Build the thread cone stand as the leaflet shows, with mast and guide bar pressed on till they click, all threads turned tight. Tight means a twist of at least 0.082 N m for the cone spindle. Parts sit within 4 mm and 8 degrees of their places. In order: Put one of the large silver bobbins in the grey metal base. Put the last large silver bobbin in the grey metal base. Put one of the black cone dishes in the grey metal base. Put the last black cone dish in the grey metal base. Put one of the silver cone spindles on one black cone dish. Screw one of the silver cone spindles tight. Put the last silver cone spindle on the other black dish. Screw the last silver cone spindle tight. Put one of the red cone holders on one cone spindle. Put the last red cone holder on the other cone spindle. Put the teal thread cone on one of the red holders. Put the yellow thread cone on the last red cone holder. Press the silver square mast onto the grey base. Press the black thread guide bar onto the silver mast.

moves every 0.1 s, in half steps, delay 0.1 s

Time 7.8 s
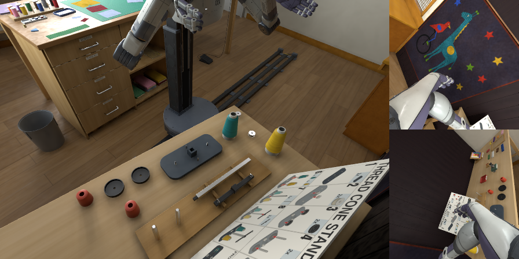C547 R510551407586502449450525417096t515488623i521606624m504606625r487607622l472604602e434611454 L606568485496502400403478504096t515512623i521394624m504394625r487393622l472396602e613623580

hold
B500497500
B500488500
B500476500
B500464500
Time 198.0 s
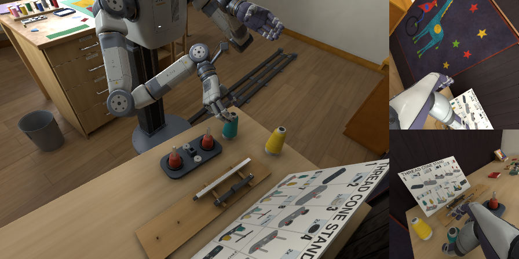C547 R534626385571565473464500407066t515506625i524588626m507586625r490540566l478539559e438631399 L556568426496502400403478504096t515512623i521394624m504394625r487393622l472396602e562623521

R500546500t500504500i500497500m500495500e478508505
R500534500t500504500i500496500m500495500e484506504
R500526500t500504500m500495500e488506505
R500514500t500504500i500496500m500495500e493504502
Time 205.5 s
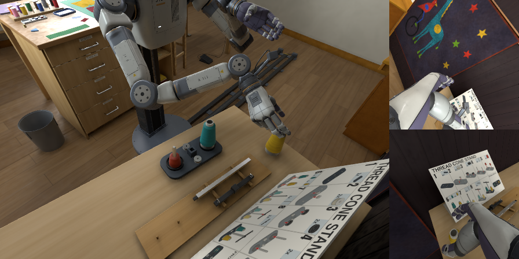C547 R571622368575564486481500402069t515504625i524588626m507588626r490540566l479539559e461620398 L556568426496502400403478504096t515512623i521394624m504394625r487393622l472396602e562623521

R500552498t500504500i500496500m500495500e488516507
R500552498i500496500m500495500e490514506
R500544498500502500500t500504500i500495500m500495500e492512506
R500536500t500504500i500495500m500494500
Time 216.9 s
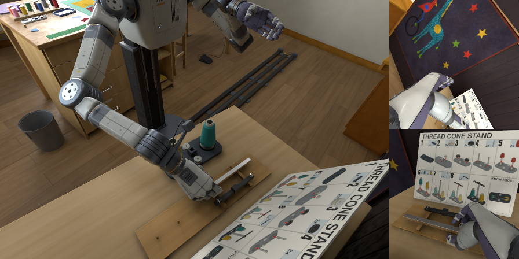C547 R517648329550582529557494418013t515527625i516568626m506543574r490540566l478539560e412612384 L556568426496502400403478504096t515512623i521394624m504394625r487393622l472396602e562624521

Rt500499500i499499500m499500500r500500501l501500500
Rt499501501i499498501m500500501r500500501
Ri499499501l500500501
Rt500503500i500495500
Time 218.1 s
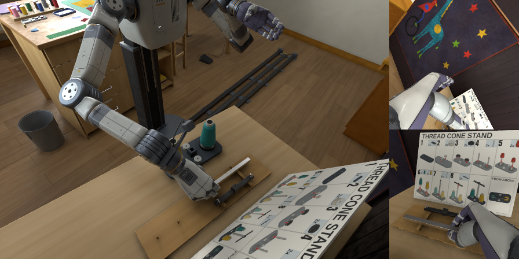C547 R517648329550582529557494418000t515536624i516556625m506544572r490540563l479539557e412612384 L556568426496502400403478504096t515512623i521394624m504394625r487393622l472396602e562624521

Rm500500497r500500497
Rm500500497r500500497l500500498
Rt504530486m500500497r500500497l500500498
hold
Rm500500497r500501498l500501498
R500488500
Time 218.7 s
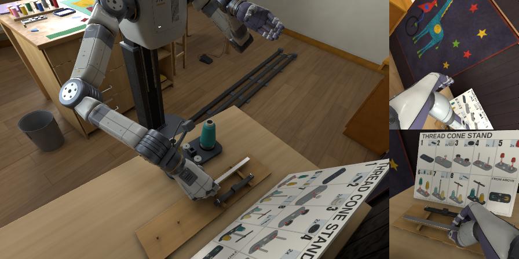C547 R517648329550582529557494418000t515536624i516556625m507544567r490540559l479540553e412612384 L556568426496502400403478504096t515512623i521394624m504394625r487393622l472396602e562624521

R500468500m500500497r500501498l500501498
R500450502493494502500
R499442504485488502500e489472487
R501442504474482504500m500501499r499502499l500501499
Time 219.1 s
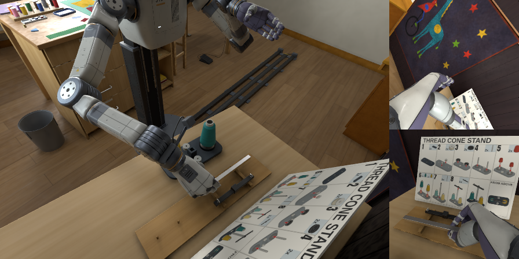C547 R517643329550582528558493418000t515536624i516556625m507544564r490541557l478541551e411610383 L556568426496502400403478504096t515512623i521394624m504394625r487393622l472396602e562624521

R501448506470480505500
R501450506468478504500
R499454506468476504500
R499452506468476504500
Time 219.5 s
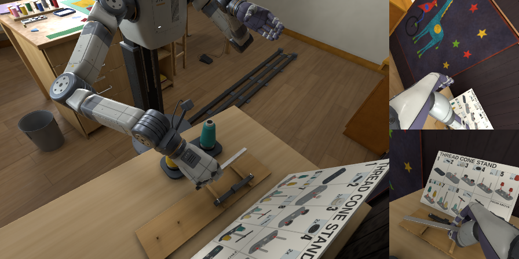C547 R517632330544588518568480430000t515536624i516556625m507545563r490543556l478542551e409605381 L556568426496502400403478504096t515512623i521394624m504394625r487393622l472396602e562624521

R498452508466476506500
R500454508466476506500
R500454508466476504500
R500454508468476504500
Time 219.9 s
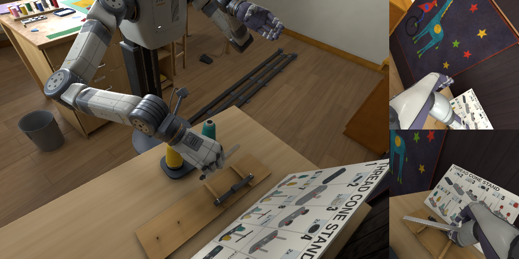C547 R516623331538592503580469448000t515536624i516556625m507545563r490543556l478542551e407602380 L556568426496502400403478504096t515512623i521394624m504394625r487393622l472396602e562624521

R498454508468476506500
R499454506468476506500
R499456506468476504500
R498456510466476504500
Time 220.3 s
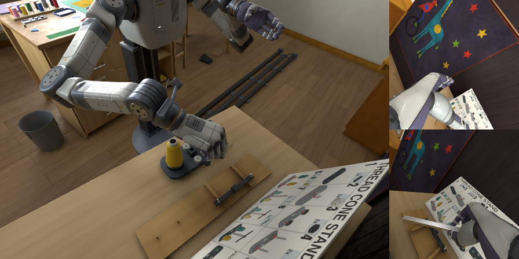C547 R516614331535593488588463470000t515536624i516556625m507545563r490543556l478542551e407598379 L556568426496502400403478504096t515512623i521394624m504394625r487393622l472396602e562624521

R495458511466476504500
R492464515466476506500
R489470520468476506500
R487478526468476504500
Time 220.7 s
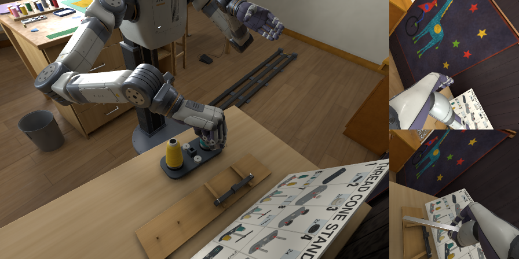C547 R515605333535589472592462495000t515536624i516556625m507545563r490543556l478542551e405595379 L556568426496502400403478504096t515512623i521394624m504394625r487393622l472396602e562624521

R484484531468476504500
R479490536468476504500
R475496541466476506500
R474500545466476506500
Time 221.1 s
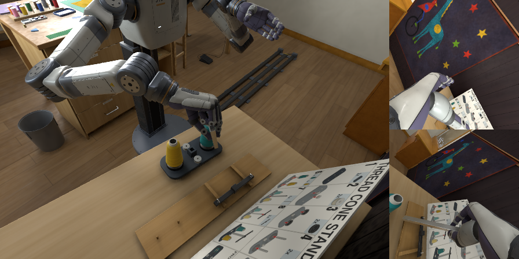C547 R512601338538582458592467519000t515536624i516556625m507545563r490543556l478542551e399593380 L556568426496502400403478504096t515512623i521394624m504394625r487393622l472396602e562624521

R476502548468476506500
R474502547468476504500
R474504545468476504500
R473504545468476504500
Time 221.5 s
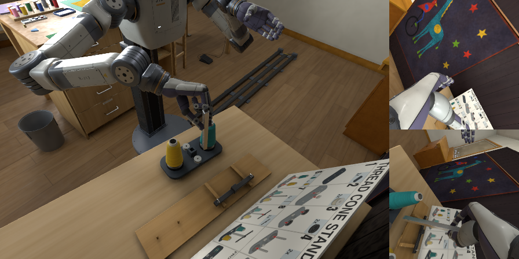C547 R507601347543572446589478540000t515536624i516556625m507545563r490543556l478542551e389588382 L556568426496502400403478504096t515512623i521394624m504394625r487393622l472396602e562624521

R475502543468476504500
R476506539472480505500t506530486i506472485
R479512536480486505500
R483518529489492503500
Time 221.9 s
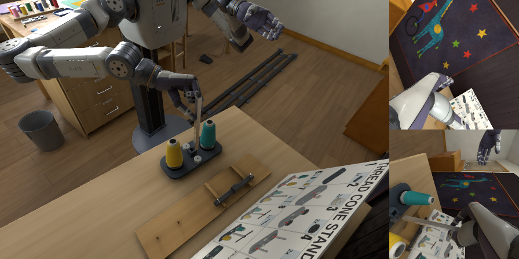C547 R501602357550560438581493559000t515536624i516556625m507545563r490543556l478542551e379579387 L556568426496502400403478504096t515512623i521394624m504394625r487393622l472396602e562624521

R486520523496496501500
R492516515
hold
hold
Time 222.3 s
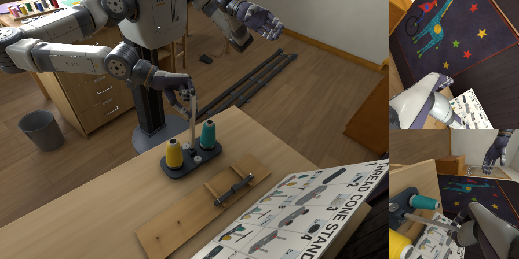C547 R499605361551558437579496561000t516536624i516556625m507545563r490543556l478542551e376576388 L556568426496502400403478504096t515512623i521394624m504394625r487393622l472396602e562624521

hold
R500500500500498500500
R499504498498496500500
R497506495496496499500
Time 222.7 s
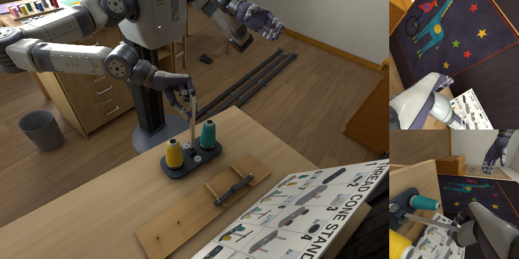C547 R499605361552558437579496561000t516536624i516556625m507545563r490543556l478542551e376576388 L556568426496502400403478504096t515512623i521394624m504394625r487393622l472396602e562624521

R499508498
R500508500500498500500
R500508500
R500510500
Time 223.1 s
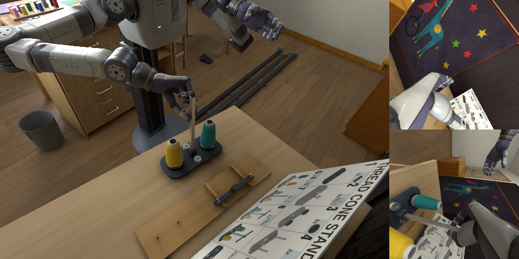C547 R499606360553557438578496563000t516536624i516556625m507545563r490543556l478542551e376575388 L556568426496502400403478504096t515512623i521394624m504394625r487393622l472396602e562624521

R500510500
R500510500t504530486
R500510500
R500510500
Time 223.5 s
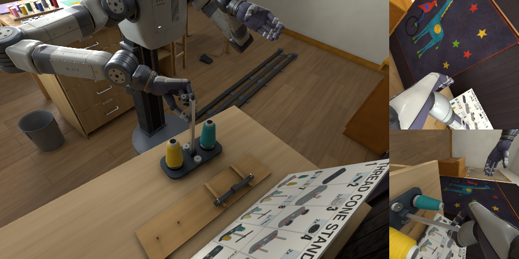C547 R499608360553557438577496563000t516536624i516556625m507545563r490543556l478542551e376576388 L556568426496502400403478504096t515512623i521394624m504394625r487393622l472396602e562624521

R500510500
R500510500
R500510500
R500510500
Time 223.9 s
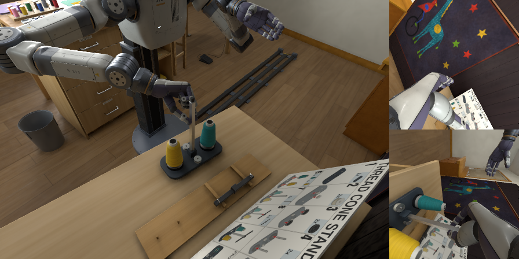C547 R499610360554557438577496563000t516536624i516556625m507545563r490543556l478542551e376576388 L556568426496502400403478504096t515512623i521394624m504394625r487393622l472396602e562624521

R500510500
R500510500
R500508500
R500506500
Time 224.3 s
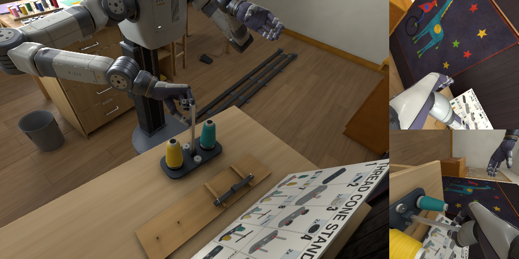C547 R499613360553557438577496563000t516536624i516556625m507545563r490543556l478542551e376577388 L556568426496502400403478504096t515512623i521394624m504394625r487393622l472396602e562624521

hold
hold
R498506500t504535482i507466480
R498510500t506539478i509462476
R500516500t506540477i509461475
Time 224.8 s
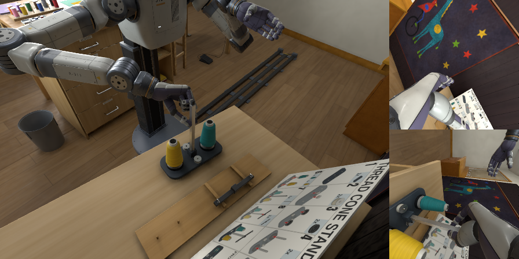C547 R499613360554557438577496563000t515536624i516556625m507545563r490543556l478542551e376577388 L556568426496502400403478504096t515512623i521394624m504394625r487393622l472396602e562624521

R500520500i509461474
R499526498
R499528498
R499530496
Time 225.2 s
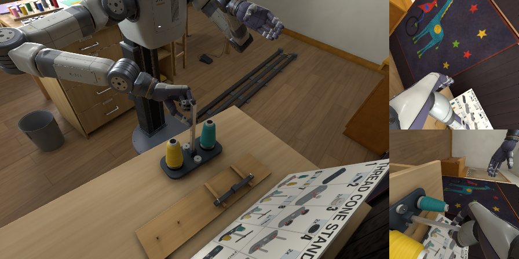C547 R499614361554556438577495563000t513538623i516558625m507545563r490543556l478542551e376577388 L555568427496502400403478504096t515512623i521394624m504394625r487393622l472396602e562624521

R499530496
R497530495
R497530495
R500530498
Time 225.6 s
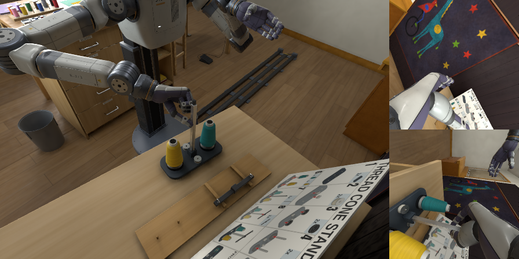C547 R499615360554556437578495563000t510539622i516558625m507545563r490543556l478542551e376577388 L555568427496502400403478504096t515512623i521394624m504394625r487393622l472396602e562624521

hold
hold
hold
R503508497501500502500
R502510499503500505500
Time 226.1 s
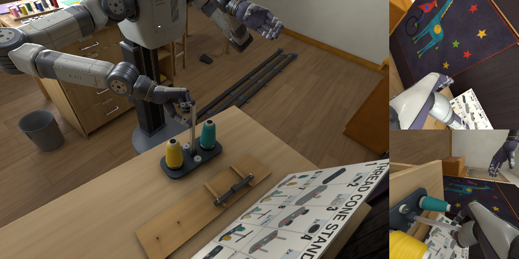C547 R499615360555555437578495563000t508539622i516558625m507545563r490543556l478542551e376577388 L555568427496502400403478504096t515512623i521394624m504394625r487393622l472396602e562624521

R504508499
R502504499
R502500499
R502498499
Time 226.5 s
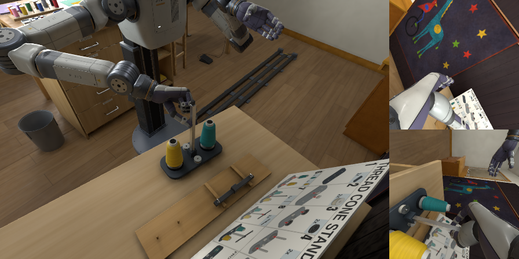C547 R499615360554556438578495563000t510539622i516558625m507545563r490543556l478542551e376577388 L555568426496502400403478504096t515512623i521394624m504394625r487393622l472396602e562624521

hold
Rt509538478
hold
hold
R502498499
R502496499
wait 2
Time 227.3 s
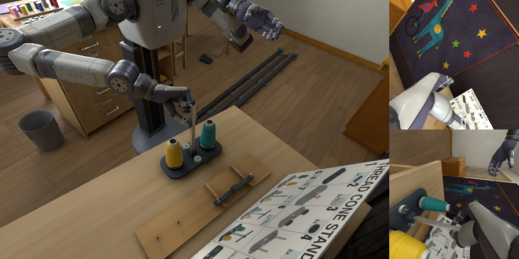C547 R499615360554557438578495563000t511539623i516558625m507545563r490543556l478542551e376577388 L555568426496502400403478504096t515512623i521394624m504394625r487393622l472396602e562624521

R502494500t504521492i504477490
Rt499500500i500499500
R500494500t500498500i500502500
Rt500497500i500504500
Rt501490500i500510500m500500502r500499502l500499501
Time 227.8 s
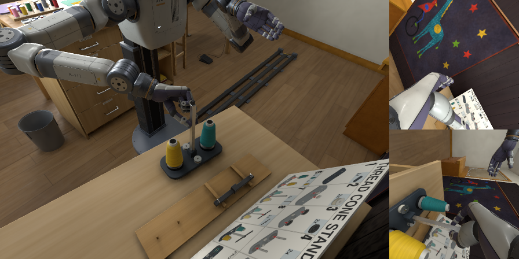C547 R499614360554557438578496563002t511536623i516561626m507545563r490543556l478542551e376577388 L556568426496502400403478504096t515512623i521394624m504394625r487393622l472396602e562624521

Rt503479500i499519499m500497504r500497503l501497503
R500500502t503484501i499513500m500500505r500498506l500499504
R499500504m500500506r500499504l500499503
R491492510t502498501m500500506r500500503l501499506
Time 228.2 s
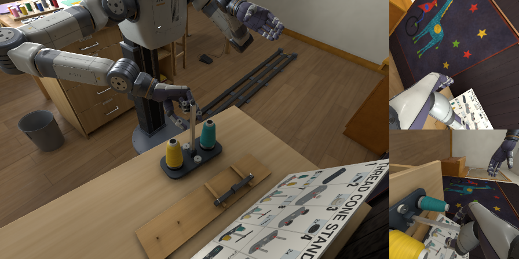C547 R499614360554557438578496563027t513518624i515577625m507544567r490540560l478540554e376576388 L556568426496502400403478504096t515512623i521394624m504394625r487393622l472396602e562624521

R485484519t501500500i500499500m499500505r500500502
R476466529m499500503r500500502
R473448533m500500502r500500502
R486422515r500500502
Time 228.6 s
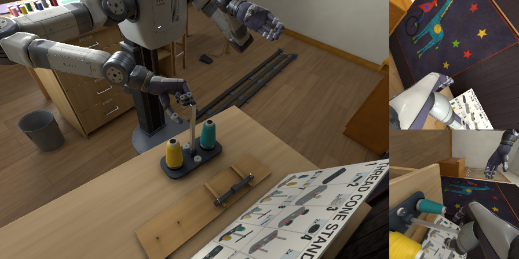C547 R495609365554557438578496563028t515517624i515576626m506544573r490540564l479539559e373570390 L556568426496502400403478504096t515512623i521394624m504394625r487393622l472396602e562624521

R508406494502502500500r500500502
R530414468510506500500
R544436453519512498500
R553464443526518496500
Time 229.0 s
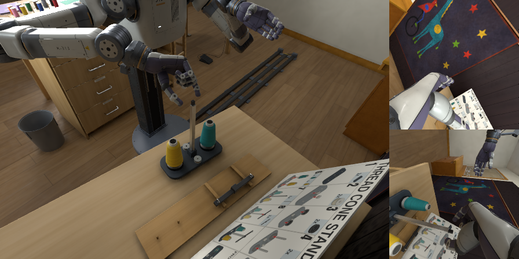C547 R498592363552560439579493561027t515517624i515576626m506543574r490540566l479539559e373570390 L556568426496502400403478504096t515512623i521394624m504394625r487393622l472396602e562624521

R556484442530524497500
R556496442532524497500
R556498442533524498500
R556498440533524498500
